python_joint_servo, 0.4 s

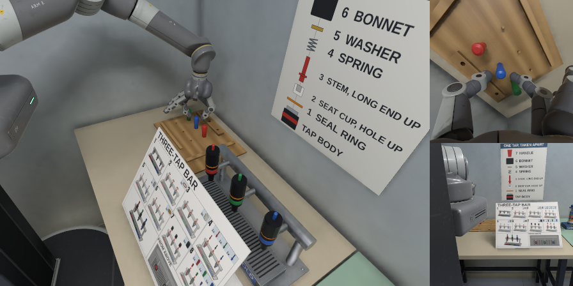R joints -49 73 -40 67 -111 -70 44, 655 319 80, -6 2 -100, -92 38 6, 37, tips 0 -31 176, 30 125 156, 0 28 178, -30 125 157. Torso joints 886. Camera 473 -584 703, 22 73 -65, 97 -24 6
arm.servo_j([-0.847, 1.281, -0.705, 1.163, -1.940, -1.215, 0.763])
arm.gripper.move(0.037)
arm.move_thumb(0.000, -0.031, 0.176)
arm.move_index(0.030, 0.125, 0.156)
arm.move_middle(0.000, 0.028, 0.178)
arm.move_ring(-0.030, 0.125, 0.157)
torso.move(0.886)

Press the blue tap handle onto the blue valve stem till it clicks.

arm.servo_j([-0.842, 1.318, -0.698, 1.145, -1.933, -1.191, 0.754])
arm.move_thumb(0.000, -0.032, 0.176)
arm.move_index(0.030, 0.124, 0.156)
